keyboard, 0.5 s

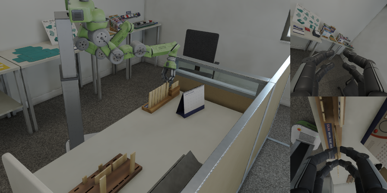R 196 762 1642, -16 92 -36, 80 -10 -60, 0, tips 18 -8 145, 18 8 147, -18 5 145, -18 -5 145. L -178 488 2214, -23 15 96, 77 -58 27, 20, tips 19 18 147, 18 -18 147, -18 -18 147, -18 18 147. Base. Camera 939, 2 48 88, 100 -4 0

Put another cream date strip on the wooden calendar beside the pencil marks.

R> f10 L> x1
